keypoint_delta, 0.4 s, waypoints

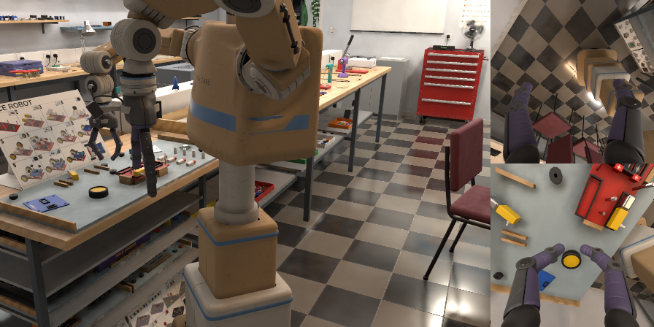R -451 473 1469, 2 100 -1, 99 -2 -14, 24, tips 0 -20 146, 0 20 147. L -178 287 787, 0 100 0, -38 0 93, 126, tips 0 75 146, 0 -74 147. Base. Camera 588, 0 32 95, 100 -2 0

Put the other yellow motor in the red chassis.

R500500499504500500495500501i500499500 L499501498500500501500500501 B497497513
